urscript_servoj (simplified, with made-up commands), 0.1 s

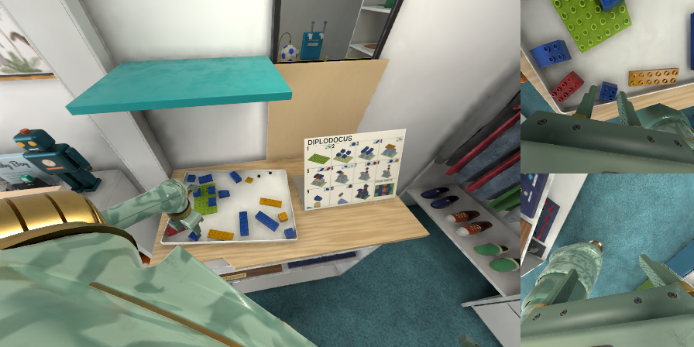R joints -15 -2 19 118 141 123 119, 246 -329 -4, 0 0 -100, 0 -100 0, 110. L joints -31 48 8 125 75 -102 56, 227 395 53, 1 0 -100, 7 -100 0, 37. Torso joints 410. Base. Head 31 47. Camera 110 41 647, 58 35 -73, 51 -86 0
right: servoj([-0.2539, -0.0391, 0.3272, 2.0528, 2.4625, 2.1534, 2.0818])
right: rq_move(0)
left: servoj([-0.5469, 0.8406, 0.1419, 2.1867, 1.3034, -1.7788, 0.9819])
left: rq_move(169)
set_torso([0.410])
set_base([0.000, 0.000, 0.0000])
set_head([0.5402, 0.8208])

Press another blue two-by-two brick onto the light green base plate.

left: servoj([-0.5640, 0.8296, 0.1377, 2.1872, 1.2768, -1.7581, 0.9412])
left: rq_move(170)
set_base([0.000, 0.000, -0.0002])
set_head([0.5381, 0.8211])
